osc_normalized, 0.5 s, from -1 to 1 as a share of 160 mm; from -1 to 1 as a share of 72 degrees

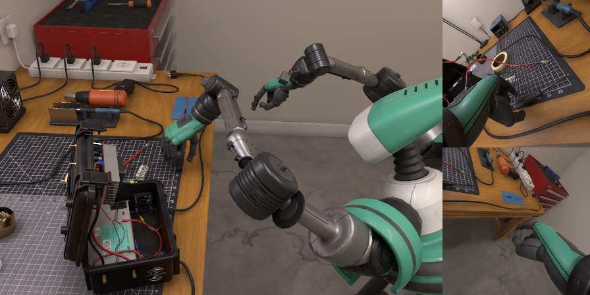R 578 18 85, 0 0 -100, 100 0 0, 0, tips 33 78 94, 29 110 121, 5 40 64, -10 37 59, -22 37 55. L 639 313 36, -1 0 -100, -53 -85 1, 22, tips 15 -21 125, 15 -73 125, 6 -44 74, -10 -40 66, -21 -39 60. Camera -68 869 685, 58 -58 -56, -69 -72 3

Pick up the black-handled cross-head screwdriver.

[-0.002, 0.000, 0.000, 0.000, 0.000, 0.000, 1.00, 0.000, 0.000, 0.000, 0.000, 0.000, 0.000, 0.000, 0.000, 0.000, 0.000, 0.000, 0.000, 0.000, 0.000, 0.000, -0.005, -0.004, -0.062, 0.000, 0.000, 0.000, 0.54, 0.000, 0.000, 0.000, 0.000, 0.000, 0.000, 0.000, 0.000, 0.000, 0.000, 0.000, 0.000, 0.000, 0.000, 0.000]
